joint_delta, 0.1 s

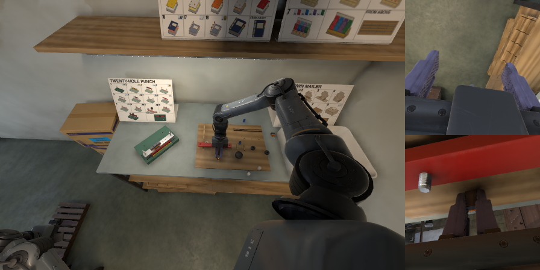R joints 69 67 -112 85 -57 29 -16, 312 -392 28, -31 49 -82, -84 -54 0, 15. L joints 34 6 -3 74 21 -109 15, 604 303 151, 0 0 -100, 58 -82 0, 94. Torso joints 573. Base. Camera 200 -57 812, 31 -44 -85, -82 -57 0

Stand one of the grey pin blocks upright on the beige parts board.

R526541514579490416539485 B500500500
